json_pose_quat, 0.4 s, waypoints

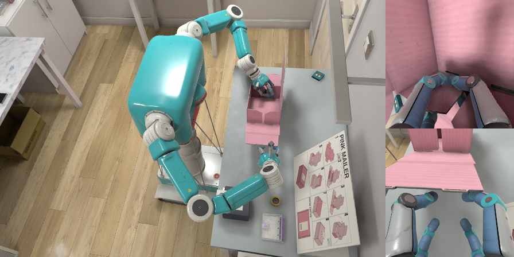R 464 -178 909, -7 77 -63, 75 -38 -55, 54, tips 0 -33 123, 34 0 123, 0 34 123, -34 0 123. L 449 206 825, 64 -30 -71, -59 -78 -20, 1, tips 0 6 122, 6 0 122, 0 -8 122, -8 0 122. Base. Camera 425 -821 2160, -21 49 -85, 97 21 -12
{"right": {"position": [0.464, -0.178, 0.909], "rotation": [0.402, -0.818, -0.385, -0.145], "gripper": 0.054, "thumb": [0.000, -0.033, 0.123], "index": [0.034, 0.000, 0.123], "middle": [0.000, 0.034, 0.123], "ring": [-0.034, 0.000, 0.123]}, "left": {"position": [0.449, 0.206, 0.825], "rotation": [0.029, 0.863, -0.328, 0.382], "gripper": 0.001, "thumb": [0.000, 0.006, 0.122], "index": [0.006, 0.000, 0.122], "middle": [0.000, -0.008, 0.122], "ring": [-0.008, 0.000, 0.122]}, "base": [0.000, 0.000, 0.000]}

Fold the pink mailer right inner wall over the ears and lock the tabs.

{"right": {"position": [0.463, -0.165, 0.892], "rotation": [0.400, -0.820, -0.384, -0.142], "gripper": 0.055, "index": [0.035, 0.000, 0.122]}, "left": {"position": [0.451, 0.203, 0.818], "rotation": [-0.078, 0.870, -0.333, 0.356], "gripper": 0.000, "thumb": [0.000, -0.023, 0.094], "index": [-0.033, 0.000, 0.078], "middle": [0.000, 0.030, 0.079], "ring": [0.031, 0.000, 0.078]}}
